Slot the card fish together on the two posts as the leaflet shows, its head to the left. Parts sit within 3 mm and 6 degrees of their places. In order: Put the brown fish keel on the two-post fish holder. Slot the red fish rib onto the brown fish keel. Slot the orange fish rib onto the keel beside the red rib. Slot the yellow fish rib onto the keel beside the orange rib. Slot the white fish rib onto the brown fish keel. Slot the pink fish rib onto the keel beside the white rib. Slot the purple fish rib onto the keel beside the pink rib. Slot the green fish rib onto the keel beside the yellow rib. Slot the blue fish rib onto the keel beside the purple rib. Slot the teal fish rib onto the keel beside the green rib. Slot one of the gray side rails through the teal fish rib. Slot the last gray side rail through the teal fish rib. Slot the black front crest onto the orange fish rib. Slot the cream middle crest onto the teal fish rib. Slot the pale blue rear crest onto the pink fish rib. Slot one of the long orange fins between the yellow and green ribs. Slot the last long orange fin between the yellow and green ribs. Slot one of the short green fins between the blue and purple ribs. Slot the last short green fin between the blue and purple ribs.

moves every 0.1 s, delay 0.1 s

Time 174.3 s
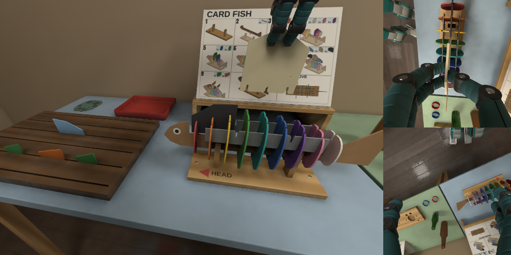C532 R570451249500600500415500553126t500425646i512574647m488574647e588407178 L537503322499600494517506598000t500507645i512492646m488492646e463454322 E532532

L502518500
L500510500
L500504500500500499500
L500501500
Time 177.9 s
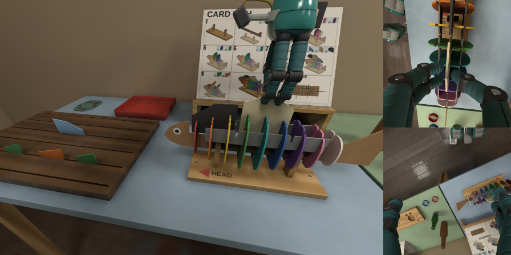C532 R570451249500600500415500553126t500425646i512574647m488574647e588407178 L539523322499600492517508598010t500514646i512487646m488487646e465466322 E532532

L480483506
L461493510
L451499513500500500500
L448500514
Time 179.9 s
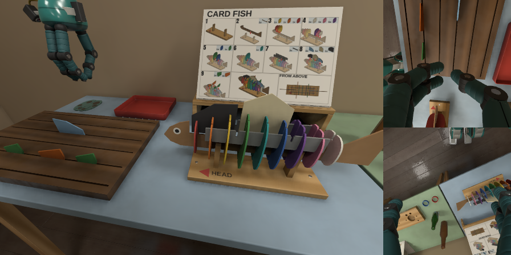C532 R570451249500600500415500553126t500425646i512574647m488574647e588407178 L435522351499600493517507598010t500514646i512487646m488487646e386452302 E532532

L449506514
L450507514
L451513513
L456520512
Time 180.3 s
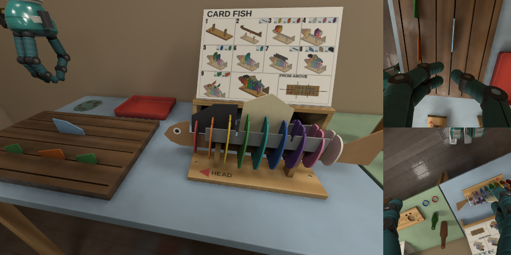C532 R570451249500600500415500553126t500425646i512574647m488574647e588407178 L412526357499600494517506598010t500514646i512487646m488487646e381450296 E532532

L471529508
L487536504
L496537501
L499534500
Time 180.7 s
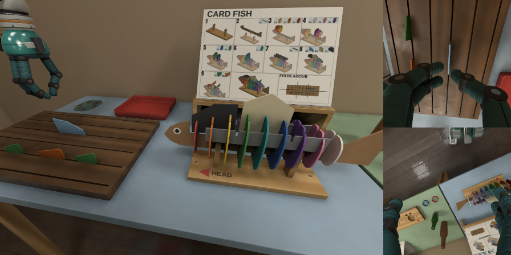C532 R570451249500600500415500553126t500425646i512574647m488574647e588407178 L401539360499600494517506598010t500514646i512487646m488487646e380453297 E532532

Re500500499 L500530500e505508507
L501527500
L501520500501500500500
L499514499
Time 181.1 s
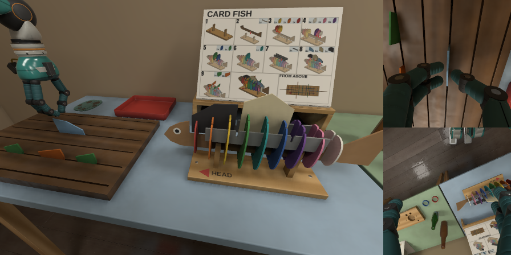C532 R570451249500600500415500553126t500425646i512574647m488574647e588407178 L402552360499600494518506598010t500514646i512487646m488487646e382458300 E532532

L500507500
hold
hold
hold
L500506499
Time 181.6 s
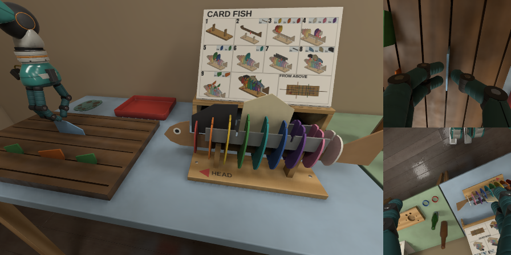C532 R570451249500600500415500553126t500425646i512574647m488574647e588407178 L401555360499600495517506598010t500514646i512487646m488487646e383459301 E532532

L500512499500499500500
L500513499
L501509500
L501505500
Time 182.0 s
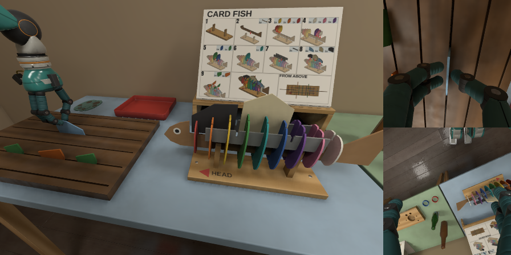C532 R570451249500600500415500553126t500425646i512574647m488574647e588407178 L401559360499600494517506598010t500514646i512487646m488487646e383461302 E532532

hold
hold
hold
Lt500495500i500504500m500505500
hold
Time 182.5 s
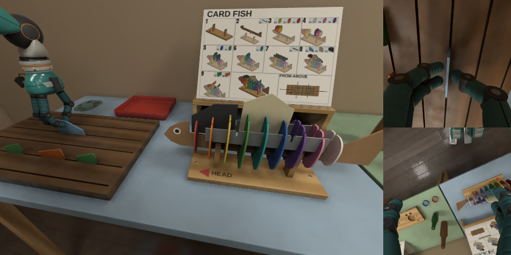C532 R570451249500600500415500553126t500425646i512574647m488574647e588407178 L402560360499600495517506598009t500513646i512488646m488488646e384462302 E532532

Lt500495500i500505500
Lt500495500i500505500m500505500
Lt500499500i500505500m500505500
Lt500497498i500502499m500502499
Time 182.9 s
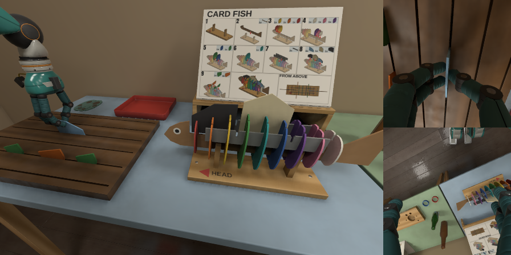C532 R570451249500600500415500553126t500425646i512574647m488574647e588407178 L402560360499600495517506598000t500509646i512492647m488492647e384462302 E532532

L500494500t500491495i500505497m500506497
L499483500t500485492i500508495m500509495
L500469500t500484492i500510495m500510495
L501458500m500510495
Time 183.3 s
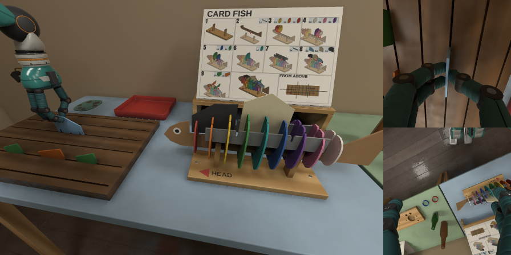C532 R570451249500600500415500553126t500425646i512574647m488574647e588407178 L401552359499600495517505598000t500508645i512493646m488493646e382458300 E532532

L500451500t500486493
L500447500
L503446500
L508448499
